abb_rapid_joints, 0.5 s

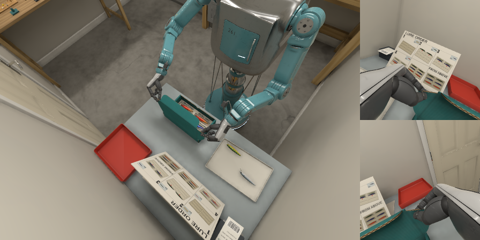R joints 35 35 -40 99 18 -48 109, 600 -160 186, 45 72 -53, 79 -60 -14, 0, tips 14 40 124, 17 52 125, 6 43 66. L joints 23 13 -12 100 15 -56 79, 600 156 186, 46 -72 -52, -78 -61 14, 0, tips 14 -38 124, 17 -50 125, 7 -44 68. Torso joints 406. Base. Camera 828 323 1005, -24 -34 -91, -66 74 -11
T_ROB_R: MoveAbsJ [34.7,34.9,-39.8,99.3,17.7,-48.0,109.0], vmax, fine, tool0;
T_ROB_R: g_MoveTo 0.0;
T_ROB_R: Set_thumb [13.7,40.3,123.7];
T_ROB_R: Set_index [16.6,51.7,125.3];
T_ROB_R: Set_middle [6.2,43.5,66.0];
T_ROB_L: MoveAbsJ [23.0,12.5,-12.5,99.5,15.5,-55.8,78.6], vmax, fine, tool0;
T_ROB_L: g_MoveTo 0.0;
T_ROB_L: Set_thumb [13.7,-38.4,123.6];
T_ROB_L: Set_index [17.0,-49.8,125.1];
T_ROB_L: Set_middle [6.6,-44.2,67.7];
Set_torso [405.6];
Set_base [0.0,0.0,0.0];

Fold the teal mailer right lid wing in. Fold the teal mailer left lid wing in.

T_ROB_R: MoveAbsJ [29.6,10.1,-38.8,99.7,-28.3,-85.0,135.9], vmax, fine, tool0;
T_ROB_R: Set_thumb [19.3,64.7,112.8];
T_ROB_R: Set_index [21.7,26.7,112.3];
T_ROB_R: Set_middle [6.3,44.0,63.3];
T_ROB_L: MoveAbsJ [24.5,1.3,-29.9,98.9,-35.7,-80.1,127.6], vmax, fine, tool0;
T_ROB_L: Set_thumb [19.0,-62.8,112.7];
T_ROB_L: Set_index [21.7,-25.6,112.7];
T_ROB_L: Set_middle [6.6,-44.2,63.5];
